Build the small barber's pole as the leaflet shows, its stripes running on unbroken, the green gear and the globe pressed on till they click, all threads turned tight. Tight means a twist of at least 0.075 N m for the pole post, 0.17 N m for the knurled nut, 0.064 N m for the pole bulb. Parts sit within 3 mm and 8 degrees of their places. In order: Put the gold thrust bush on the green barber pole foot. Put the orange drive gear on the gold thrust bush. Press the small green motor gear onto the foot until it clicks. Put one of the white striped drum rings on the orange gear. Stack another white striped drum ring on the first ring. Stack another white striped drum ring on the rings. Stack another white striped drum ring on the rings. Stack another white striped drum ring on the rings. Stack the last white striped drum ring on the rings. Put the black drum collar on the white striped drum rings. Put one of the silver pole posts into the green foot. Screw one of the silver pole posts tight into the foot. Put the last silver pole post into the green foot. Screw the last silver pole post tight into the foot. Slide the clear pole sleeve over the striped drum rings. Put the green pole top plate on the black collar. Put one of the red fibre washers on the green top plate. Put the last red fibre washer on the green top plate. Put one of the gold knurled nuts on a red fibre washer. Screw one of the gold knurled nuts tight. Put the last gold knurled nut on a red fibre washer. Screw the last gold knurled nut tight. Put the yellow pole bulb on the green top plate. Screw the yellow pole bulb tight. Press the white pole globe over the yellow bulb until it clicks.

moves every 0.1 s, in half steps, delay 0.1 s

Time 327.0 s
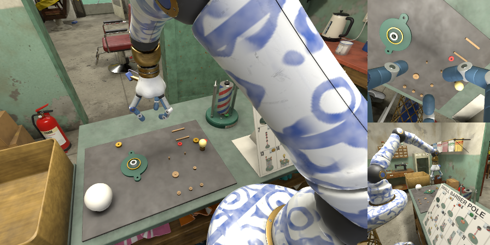C542 R468600367498600499586502551045t500463639i524514633m476514633e501502302

R423564446500446500500t500510494
R434576453502446499500t500508497i498499500
R449588464502448499500t500500502i498499499m502499499
R464594474500450500500t500497501i495497497m505497497
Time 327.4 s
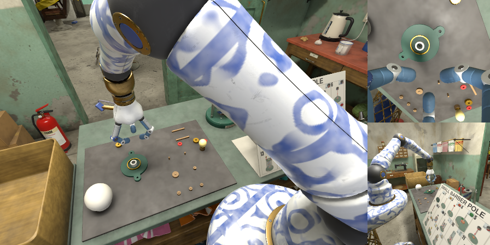C542 R453616357500600499558501581035t500473633i522513633m478513633e493510301

R478594484500456500500t500498499i500500499m500499500
R489588492503462501500t500504498i501500501
R496566497501474502500m498501501
R499542498501484502500i501501501
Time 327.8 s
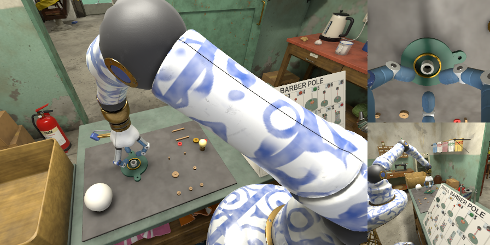C542 R450635354501600500534500594034t500473633i521512632m479512632e488520305

R500520500501492502500
hold
hold
hold
hold
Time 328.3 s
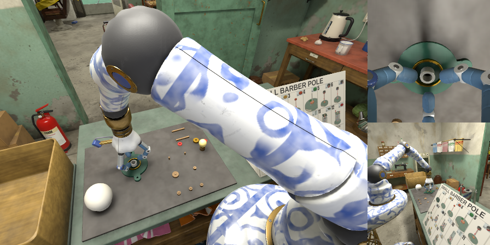C542 R450637354500600500530500595034t500475633i521512633m479512632e488521306

R502508499
R504516498
R502520499
R500518500
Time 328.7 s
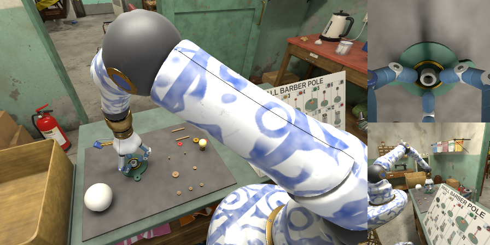C542 R450640354500600500530500595034t500475633i521513633m479512632e487522307

R500510500
hold
hold
R500502500t500506500i496497500m504498500
Rt500510500
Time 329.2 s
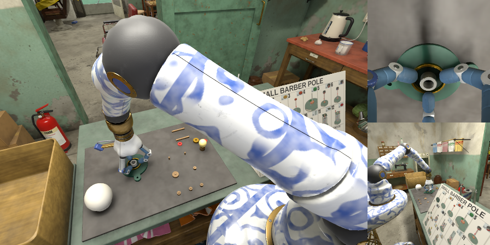C542 R450641354500600500530500595032t500476633i521512633m479512632e487523307

Rt500507500i496497500m504498500
Ri496498500m504498500
Rt500497500i496498500m504498500
Ri496498500m504498500
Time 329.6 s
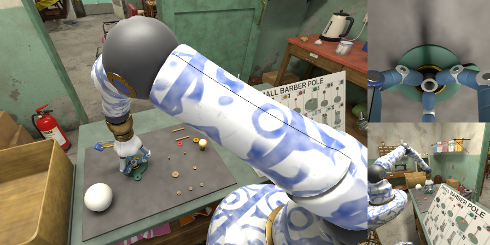C542 R450642354500600500530500595020t500482632i515509633m484509633e487523307

Rt500500499i498499498m502499498
Rt500504498i495497496m505497496
Rt500508496i492496493m508496493
hold
Ri491495495m509495495
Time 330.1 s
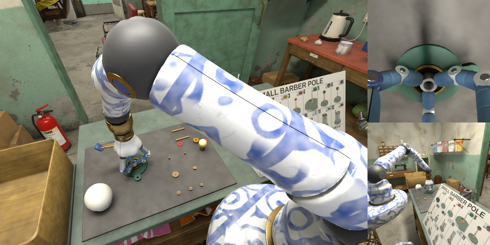C542 R450642354500600500530500595017t500483631i514508631m485508631e487524307

hold
R500494500t500506497
R502478499500506500500
R505454502500512500500i491495494
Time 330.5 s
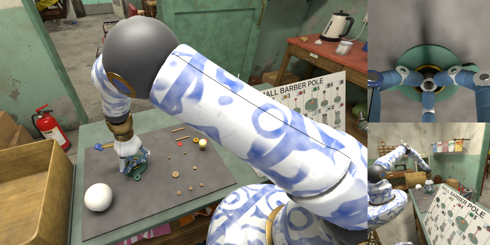C542 R450640354500600500532500595017t500483632i514508632m486508632e487522306

R514420509500522500500
R526394518500530500500
R549392533500536500500
R567408546500538500500
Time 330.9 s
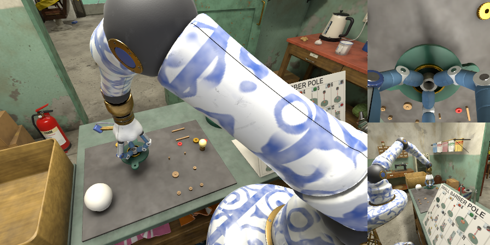C542 R456621358499600500550500586017t500483632i514508632m485508632e494510303

R583424558499538498500e536462508
R593438564499536498500
R596446565500534500500
R598450565500534500500
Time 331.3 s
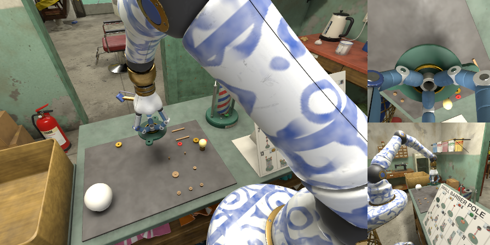C542 R475606371499600500572500570017t500483632i514508632m485508632e502502306

R596452565499534498500m509497494
R597450566499534498500
R597450566499534498500
R597450566502532499500
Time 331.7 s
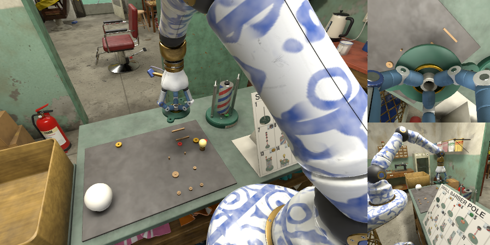C542 R496596386500600499587501549017t500483632i514508632m486508632e510500314

R594450565502532499500
R596450565500534500500
R597452566500534500500e526514545
R595452567500534500500
